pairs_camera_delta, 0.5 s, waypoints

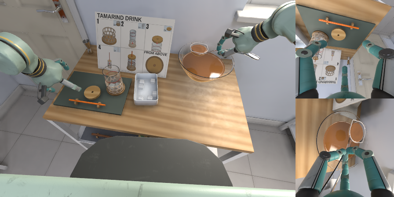R 319 -205 621, -33 8 94, 53 -81 25, 0, tips 0 -5 145, 11 7 145, -5 3 145. L -325 -65 563, -1 15 99, -84 53 -10, 100, tips 0 58 147, 50 -29 147, -50 -29 147. Base. Head 3 56. Camera 629, 0 -56 -83

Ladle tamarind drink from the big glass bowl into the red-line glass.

R: position x=-201 y=+23 z=-27 rotation rx=+1.6 ry=-10.5 rz=-12.6 grip=+39 thumb thumb_x=+0 thumb_y=+28 thumb_z=-22 index index_x=-34 index_y=-20 index_z=-32 middle middle_x=+34 middle_y=-20 middle_z=-35 | L: position x=-1 y=+0 z=+1 thumb thumb_x=+0 thumb_y=+0 thumb_z=+0 index index_x=+0 index_y=+0 index_z=+0 middle middle_x=+0 middle_y=+0 middle_z=+0 | base forward=+0 left=+0 turn_left=+0.0
